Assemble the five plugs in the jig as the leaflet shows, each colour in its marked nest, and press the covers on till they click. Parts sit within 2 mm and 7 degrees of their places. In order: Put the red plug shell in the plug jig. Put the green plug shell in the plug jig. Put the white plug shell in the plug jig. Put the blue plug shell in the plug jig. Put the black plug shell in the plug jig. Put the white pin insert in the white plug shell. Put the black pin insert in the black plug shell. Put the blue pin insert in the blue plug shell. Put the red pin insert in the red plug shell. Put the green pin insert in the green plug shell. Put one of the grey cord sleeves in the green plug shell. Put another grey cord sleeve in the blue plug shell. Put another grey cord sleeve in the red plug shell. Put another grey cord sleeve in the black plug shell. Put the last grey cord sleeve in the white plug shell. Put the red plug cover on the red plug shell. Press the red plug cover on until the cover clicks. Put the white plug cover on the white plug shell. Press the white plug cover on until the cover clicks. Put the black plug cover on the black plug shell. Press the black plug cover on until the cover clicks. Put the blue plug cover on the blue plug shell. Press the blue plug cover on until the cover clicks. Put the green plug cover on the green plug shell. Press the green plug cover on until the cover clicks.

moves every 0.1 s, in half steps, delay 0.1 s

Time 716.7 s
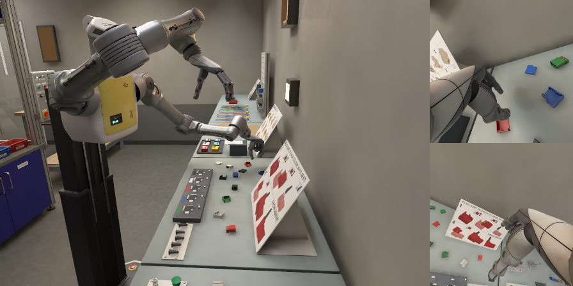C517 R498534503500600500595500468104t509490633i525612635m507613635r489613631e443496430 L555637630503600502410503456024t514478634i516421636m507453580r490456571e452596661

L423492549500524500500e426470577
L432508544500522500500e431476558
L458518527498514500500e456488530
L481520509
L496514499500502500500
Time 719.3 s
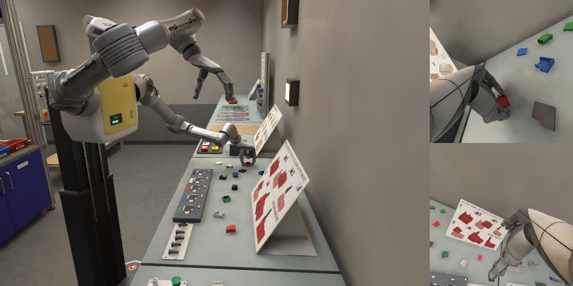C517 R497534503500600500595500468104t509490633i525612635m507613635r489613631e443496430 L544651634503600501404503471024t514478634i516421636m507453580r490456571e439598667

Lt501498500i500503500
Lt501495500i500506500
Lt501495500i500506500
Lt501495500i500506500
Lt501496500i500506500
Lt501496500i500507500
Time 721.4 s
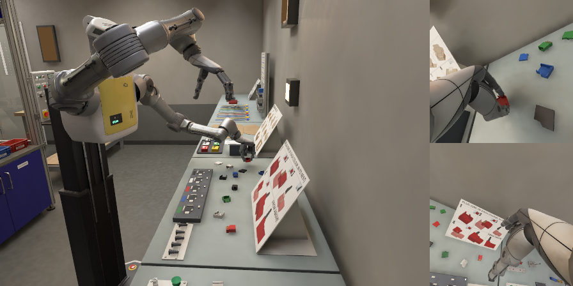C517 R497534503500600500595500468104t509490633i525612635m507613635r489613631e443496430 L542640631504600502404504472013t515471634i517430636m507452568r489455561e439594670

L429480413504512501500t501485496
L419494400504512501500t501485496
L416500398504512501500t501485496e493532471
L419500400505512503500t501485496e498532466
L419500400503512504500t501485496e501536457
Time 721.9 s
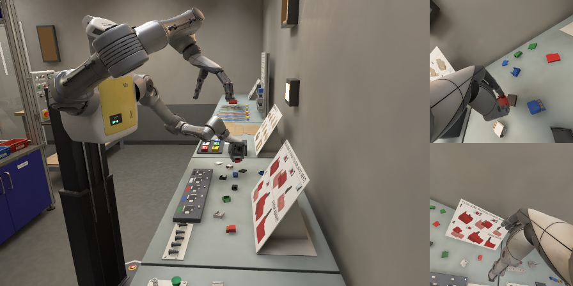C517 R497534503500600500595500468104t509490633i525612635m507613635r489613631e443496430 L523636607504600505402505482014t515471634i517430636m507452568r489453560e436601664

L416502398503514504500t501485496e502540451
L416500396504514501500t501485496e503542445
L416498398504512501500t501485496e504542439
L415500401504512501500t501485496e501542433
L411502403504512501500t501485496e498542429
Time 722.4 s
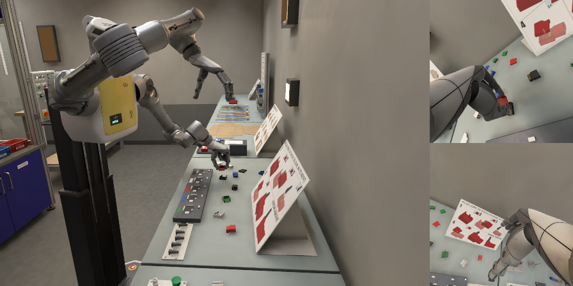C517 R497534503500600500595500468104t509490633i525612635m507613635r489613631e443496431 L501636581504600508400505494014t515471634i517430636m507452568r489453560e435613649

L408500408502512502500t501485496e494540428
L407500414503512504500t501485496e490538427
L414500421504512501500t501485496e475538421
L435504440502510502500t501485496e456536430
L457506461t501485496e451528447
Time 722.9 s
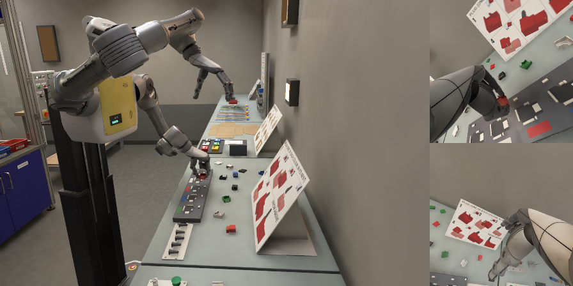C517 R497534503500600500595500468104t509490633i525612635m507613635r489613631e443496431 L478637558505599511400505505014t515471634i517430636m507452568r489453560e429623630

L476506480500502502500t501485496e462516468
L489508494t501485496e475508484
L496506499t501485496e487504494
Lt501485496
Lt501485496
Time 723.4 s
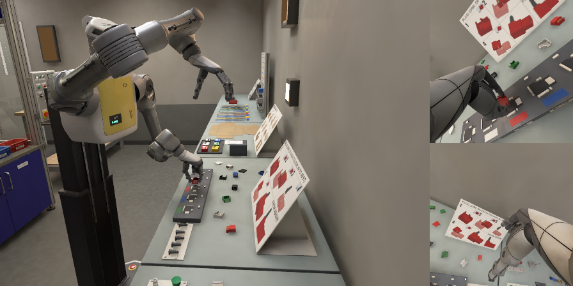C517 R497534503500600500595500468104t509490633i525612635m507613635r489613631e443496431 L474638554504599512400503507014t515471634i517430636m507452568r489453560e422625626

Lt500485496
Lt500485496
Lt500485496
Lt500485496
Lt500485496
L498500502t500485496
Lt500485496
Lt500485496
Lt500485496
Lt500485496
Lt500485496
L498506500t500485496
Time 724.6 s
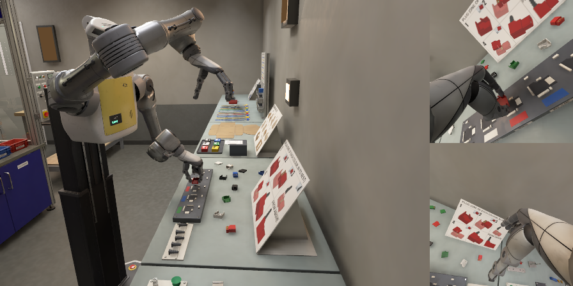C517 R497534503500600500595500468104t509490633i525612635m507613635r489613631e443496431 L474639554504599512400503507014t515471634i517430636m507452568r489453560e422625626

L498518502t500485496
L496524503t500485496
L496524501t500485496
L498520500t500485496
L498514500t500485496
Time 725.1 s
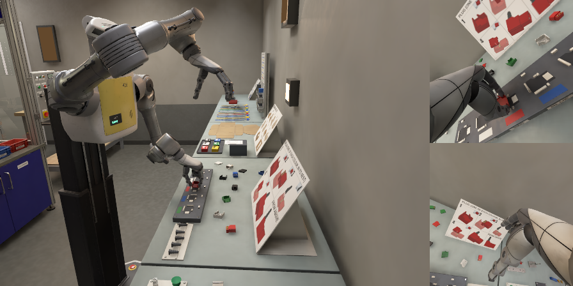C517 R497534503500600500595500468104t509490633i525612635m507613635r489613631e443496431 L473645554504599512400503507014t515471634i517430636m507452568r489453560e420625628

L498506500t500485496
L498502500t500485496
L498500500494500499500t500485496
L499498504486500500500t500486496
L499498506482500501500t500486496
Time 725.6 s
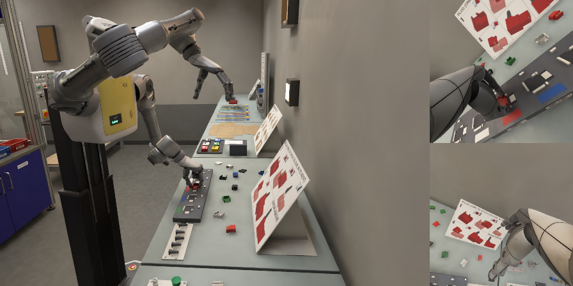C517 R497534503500600500595500468104t509490633i525612635m507613635r489613631e443496431 L473646554504600507400504507014t515471634i517430636m507452568r489453560e418625631

L499498506486500500500t500486496
L499498504492500499500t500485496
Lt500485496
Lt500485496
Lt500485496
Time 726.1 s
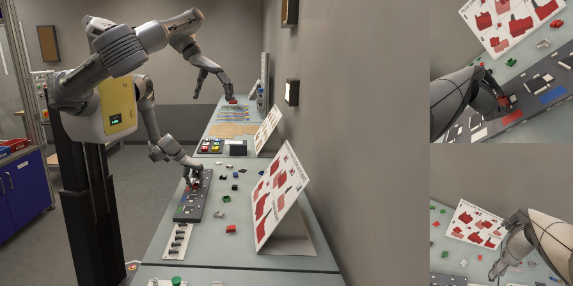C517 R497534503500600500595500468104t509490633i525612635m507613635r489613631e443496431 L473646555504600500400504506014t515471634i517430636m507452568r489453560e415624634

Lt500485496
Lt500493498i501508498
Lt500501500i500501500
Li500499500
hold
Lt500500499i500499500
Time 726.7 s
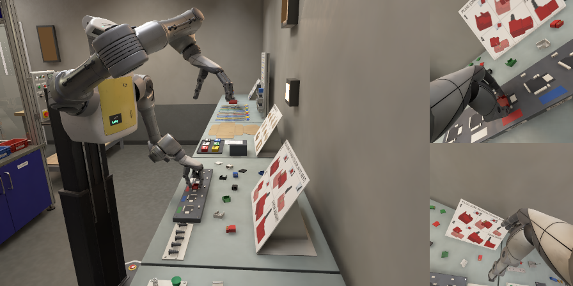C517 R497534503500600500595500468104t509490633i525612635m507613635r489613631e443496431 L473646555504600500400504506016t515473634i517429636m507452568r489453560e415624634

Lt500501500i500499500
Lt499505500i500495500m500500501
Li500494499m500501506r500502505
Lt500503500
Lt500499500i500498500m500500506r500501506
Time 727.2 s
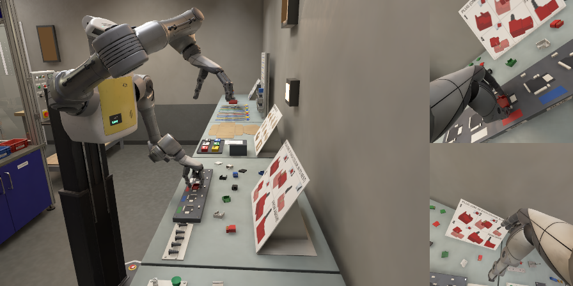C517 R497534503500600500595500468104t509490633i525612635m507613635r489613631e443496431 L473646555504600500400504506023t514477634i517424635m507453571r489454563e415624634

L498486500m500500506r500501506e514500498
L498464500m500500506r500501505e519500491
L511452492500496502500t500502500i500499500m500501504r500501504e527506465
L535450478500486502500m500500502r500501502e543514432
L565462463500476500500e562514407
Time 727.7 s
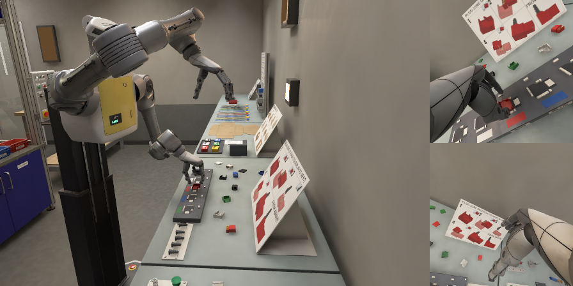C517 R497534503500600500595500468104t509490633i525612635m507613635r489613631e443496431 L476638553503600499400503504023t514477634i517422636m507453579r489456570e421625627

L594480446502470500500e573506391
L607496438502466500500e576496386
L609502437500466500500e573486391
L585510451500472498500e553484418
L550522471500480498500e527490455
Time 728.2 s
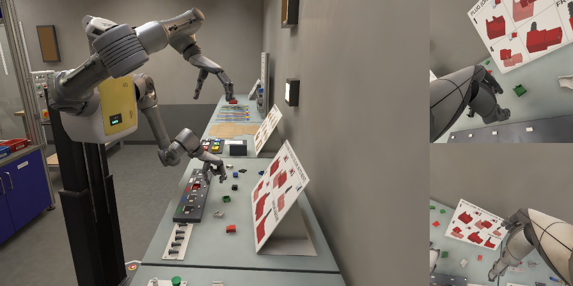C517 R498535503500600500595500468104t509490633i525612635m507613635r489613631e443496431 L502635538502600501403502475025t514478634i517421636m507453580r489457571e439624599

L520526489499490496500
L506518497499496496500
L498510502
L498504502
hold
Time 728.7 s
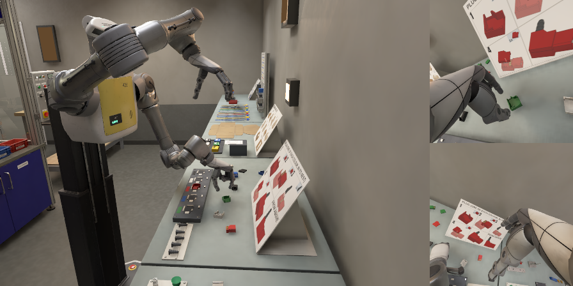C517 R497534503500600500595500468104t509490633i525612635m507613635r489613631e443496431 L507640536503600501405503468025t514478634i517421636m507453580r489457571e440624598

hold
hold
hold
L505510491
L511524480500502500500
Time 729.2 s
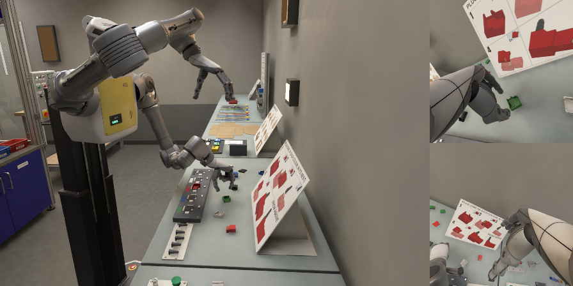C517 R497534503500600500595500468104t509490633i525612635m507613635r489613631e443496431 L507641535503600501405504468025t514478634i517421636m507453580r489457571e440624597

L511536480
L508544485
L503536493
L500518500
L498506502
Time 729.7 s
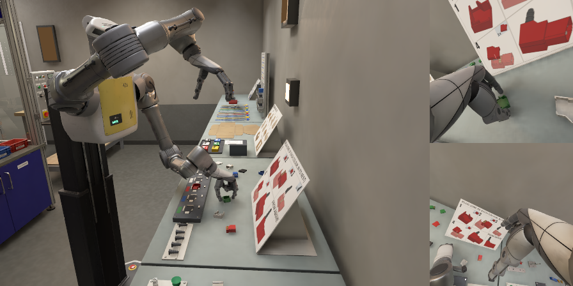C517 R497534503500600500595500468104t509490633i525612635m507613635r489613631e443496431 L510651531503600501405503469025t514478634i517421636m507453580r489457571e439624596

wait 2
Lt500499500i499502500
Lt501495500i500505500
Li500505500
Li500506500
Lt501497501i500506500
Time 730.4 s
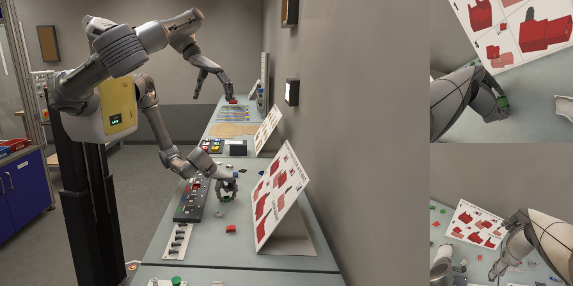C517 R497534503500600500595500468104t509490633i525612635m507613635r489613631e443496431 L510651531503600501405503469018t515474634i517426636m507453580r489457571e439624596

Li500506500
Lt500496500i500506500
Li500504499
Lt501491497i501509497m500500498r500500498
Lt501486496i502514495m500500496r500500497
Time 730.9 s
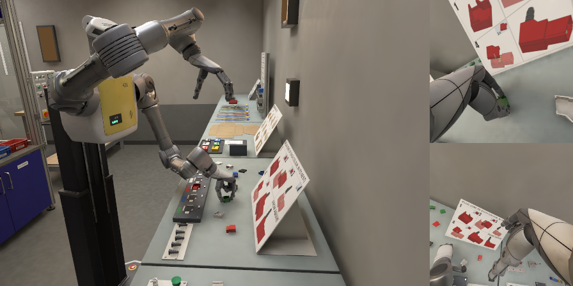C517 R497534503500600500595500468104t509490633i525612635m507613635r489613631e443496431 L510651531503600501405503469015t515472634i516430636m507453580r489457571e439624596

Lt501485496r500500497
Lt501484496i502514496m500500497r500500497
Lt501484496m500500497r500500497
Lt501485496m500500497r500500497
Lt501485496m500500497r500500497
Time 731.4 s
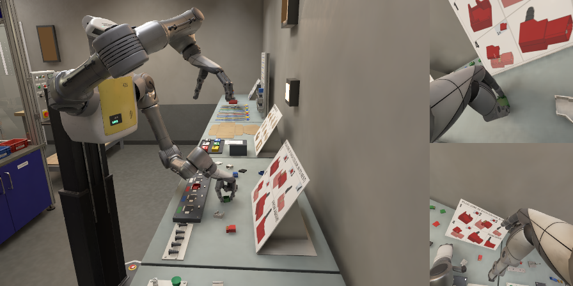C517 R497534503500600500595500468104t509490633i525612635m507613635r489613631e443496431 L510651531503600501405503469014t515472634i516431635m507453574r489457566e439624596

L498494500t501485497m500500497r500499497
L498474500t501485497m500500497r500499497
L496454501500502500500t501485497m500500497e519492493
L485440492502508502500t501485496m500500497r500499498e521492490
L466438481504516501500t501485496m500499498e515494483
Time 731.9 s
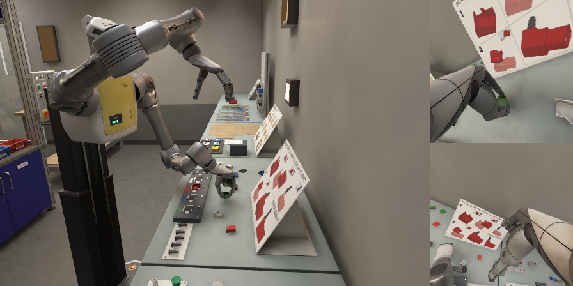C517 R497534503500600500595500468104t509490633i525612635m507613635r489613631e443496431 L508642531503600502404503471014t515471634i516431635m507453569r489455562e441623595

L437458460506522501500t501485496m500499498r500499499e498498478
L408482444509526503500t501485496r499498499e481502473
L394494438509528503500t501485496e473506470
L394498436508528501500t501485496e472506468
L399500440508526501500t500486496e474502466
